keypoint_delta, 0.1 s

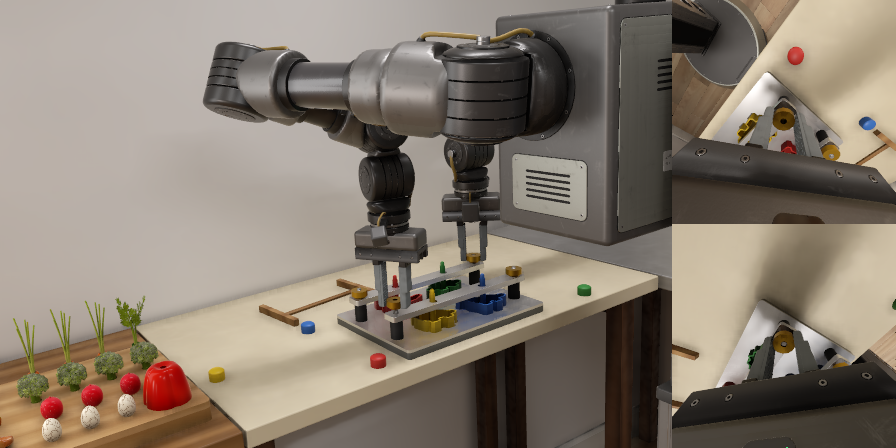R 240 427 1381, 1 100 0, 98 -1 -22, 27. L 64 421 1140, 0 100 0, -88 0 47, 29. Base. Camera 1347, -2 24 97, 100 8 0

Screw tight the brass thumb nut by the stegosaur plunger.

R500500500508500498491500502 L500507500508500496491500505 B500500500
